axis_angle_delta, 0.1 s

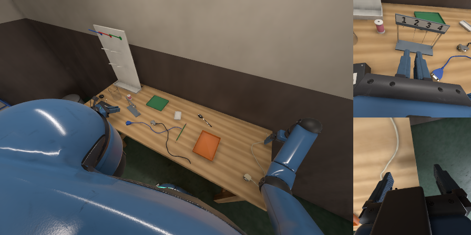R 628 -348 61, 7 -3 -100, 1 -100 3, 94. L 393 667 86, 83 -27 -48, -31 -95 0, 14. Base. Camera 96 35 713, 54 28 -79, 47 -88 0

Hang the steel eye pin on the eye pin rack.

right position: 0.0 0.0 0.0
left position: -0.3 0.1 0.5; rotation: -0.38 0.11 -0.92 0.2
base: 0.0 0.0 0.0
